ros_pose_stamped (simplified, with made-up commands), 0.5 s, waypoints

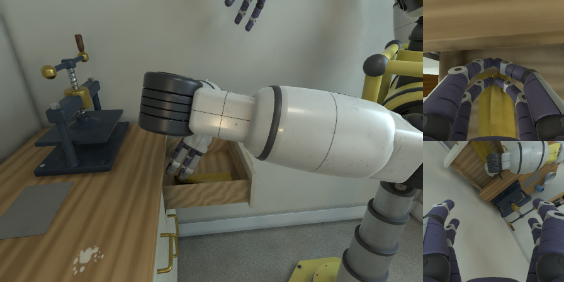R 654 87 1360, 39 42 -82, -20 91 37, 202, tips 29 -117 235, 29 116 235, -29 116 235, -29 -116 235. L 747 365 751, 34 43 -84, 67 -73 -10, 0, tips 30 10 235, 29 -10 236, -29 -11 236, -29 14 235. Camera 82 948 1350, 56 -69 -46, -78 -62 -1
right_pose: {position: {x: 0.6537, y: 0.0867, z: 1.3604}, orientation: {x: -0.059, y: 0.953, z: 0.205, w: 0.217}}
right_gripper: {position: 0.2017}
right_thumb: {thumb_x: 0.0295, thumb_y: -0.1166, thumb_z: 0.2346}
right_index: {index_x: 0.0295, index_y: 0.1165, index_z: 0.2347}
right_middle: {middle_x: -0.0295, middle_y: 0.1165, middle_z: 0.2347}
right_ring: {ring_x: -0.0295, ring_y: -0.1164, ring_z: 0.2347}
left_pose: {position: {x: 0.7468, y: 0.3650, z: 0.7512}, orientation: {x: -0.898, y: -0.336, z: -0.245, w: 0.146}}
left_gripper: {position: 0.0000}
left_thumb: {thumb_x: 0.0296, thumb_y: 0.0104, thumb_z: 0.2354}
left_index: {index_x: 0.0295, index_y: -0.0098, index_z: 0.2361}
left_middle: {middle_x: -0.0295, middle_y: -0.0113, middle_z: 0.2356}
left_ring: {ring_x: -0.0295, ring_y: 0.0142, ring_z: 0.2354}

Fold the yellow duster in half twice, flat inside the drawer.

right_pose: {position: {x: 0.6537, y: 0.0868, z: 1.3603}, orientation: {x: -0.059, y: 0.953, z: 0.205, w: 0.217}}
right_index: {index_x: 0.0295, index_y: 0.1163, index_z: 0.2347}
right_middle: {middle_x: -0.0295, middle_y: 0.1163, middle_z: 0.2347}
left_pose: {position: {x: 0.7453, y: 0.3774, z: 0.7275}, orientation: {x: -0.891, y: -0.347, z: -0.251, w: 0.152}}
left_gripper: {position: 0.0001}
left_thumb: {thumb_x: 0.0295, thumb_y: 0.0008, thumb_z: 0.2312}
left_index: {index_x: 0.0295, index_y: 0.0043, index_z: 0.2304}
left_middle: {middle_x: -0.0295, middle_y: 0.0015, middle_z: 0.2305}
left_ring: {ring_x: -0.0295, ring_y: 0.0016, ring_z: 0.2304}
